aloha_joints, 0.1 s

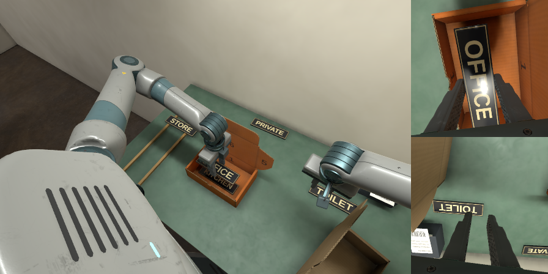R joints 103 23 -115 118 76 -66 89, 558 -59 223, 23 4 -97, -15 99 0, 26. L joints 73 56 -99 133 66 -80 2, 413 259 112, 0 0 -100, 98 21 0, 49. Torso joints 813. Base. Camera 143 -93 946, 32 48 -81, 75 -66 -9
[1.271, 0.979, -1.735, 2.328, 1.154, -1.394, 0.038, 0.38, 1.794, 0.407, -2.003, 2.054, 1.334, -1.154, 1.552, 0.20, 0.813, 0.000, 0.000, 0.000]

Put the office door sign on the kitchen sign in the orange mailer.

[1.242, 0.973, -1.748, 2.309, 1.118, -1.374, 0.037, 0.31, 1.794, 0.406, -2.003, 2.054, 1.335, -1.154, 1.552, 0.20, 0.813, 0.000, 0.000, 0.000]
